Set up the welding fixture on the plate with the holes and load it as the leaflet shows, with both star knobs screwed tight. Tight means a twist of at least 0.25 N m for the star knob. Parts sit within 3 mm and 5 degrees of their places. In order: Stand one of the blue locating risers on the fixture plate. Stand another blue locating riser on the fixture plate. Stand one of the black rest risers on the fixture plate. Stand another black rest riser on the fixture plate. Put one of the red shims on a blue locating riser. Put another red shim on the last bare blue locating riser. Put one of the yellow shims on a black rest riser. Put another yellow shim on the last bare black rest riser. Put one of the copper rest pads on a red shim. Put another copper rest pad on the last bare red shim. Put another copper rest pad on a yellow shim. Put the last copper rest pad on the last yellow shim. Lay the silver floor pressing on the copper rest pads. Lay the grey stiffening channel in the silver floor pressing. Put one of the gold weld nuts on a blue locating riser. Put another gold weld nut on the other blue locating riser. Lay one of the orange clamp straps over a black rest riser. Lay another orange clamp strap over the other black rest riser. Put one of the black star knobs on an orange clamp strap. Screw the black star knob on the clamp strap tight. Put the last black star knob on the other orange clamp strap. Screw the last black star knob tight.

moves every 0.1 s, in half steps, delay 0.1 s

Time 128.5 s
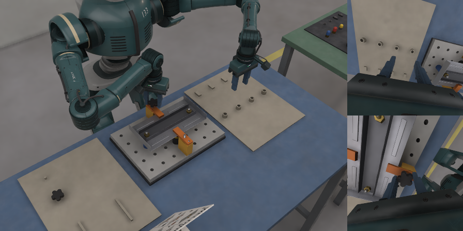C546 R484750506500600500404500530039e434706451 L568738522501600500421500439050e576683596

hold
R500500500500492500500
R500500500500456500500
R500500500500414498500
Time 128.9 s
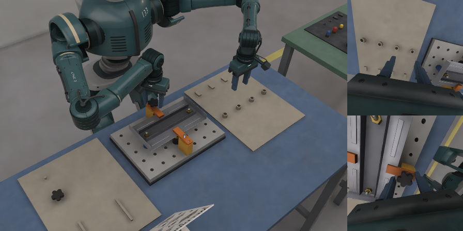C546 R484750506499600500406499534051e434706451 L568738522501600500421500439050e576683596

R500500500500392498500
R498500500500388500500
R500500500500388500500
R500500500500388500500
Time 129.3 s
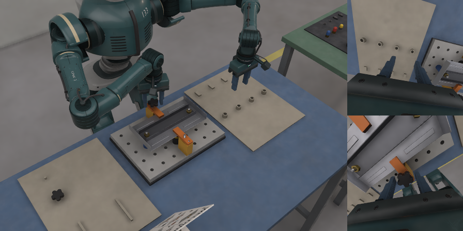C546 R484750506499600500406499466051e434704451 L568738522501600500421501439050e576683596

R500500500500388500500
R500500500500386500500
R500500500500386500500
R500500500500388500500
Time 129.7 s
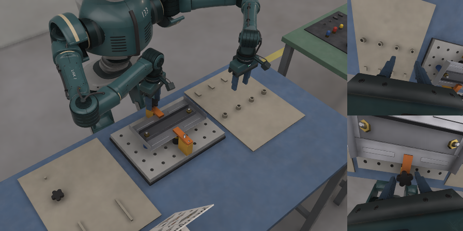C546 R484750506499600499460499408051e435702451 L568738522501600500421500439050e576683596

R500500500502388500500
R500500500502388500500
R500500500500388500500
R500500500500388498500
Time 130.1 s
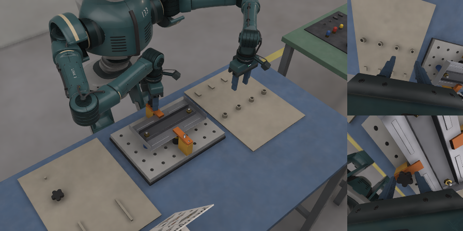C546 R484750506499600499529500404051e435700450 L568738522501600500421500439050e576683596

R500500500500388498500
R500500500500388500500
R500500500500386500500
R500500500500386500500
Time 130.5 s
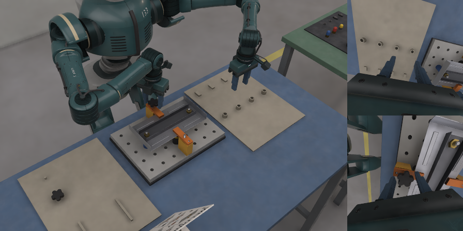C546 R484750506500600499589499454051e435699450 L568738522501600500421500439050e576683596

R500500500500388500500
R500500500500388500500
R500500500500388500500
R500500500500388500500
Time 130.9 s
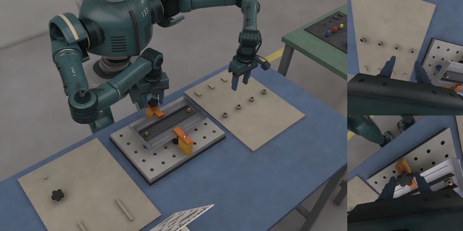C546 R484750506500600499595500532051e435697450 L568738522501600500421501439050e576683596

R500500502500388500500
R500500500500386500500
R500500500500386500500
R500500500500388500500
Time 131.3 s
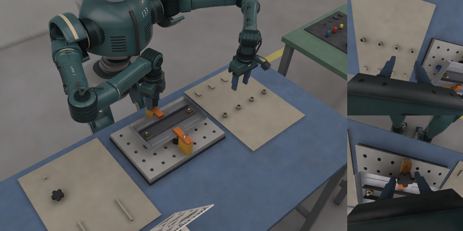C546 R484750506501600500533500594051e434696450 L568738522501600500421500439050e576683596

R500500500500388500500
R500500500500394500460
R500500500500426500460
R500500500500462500460
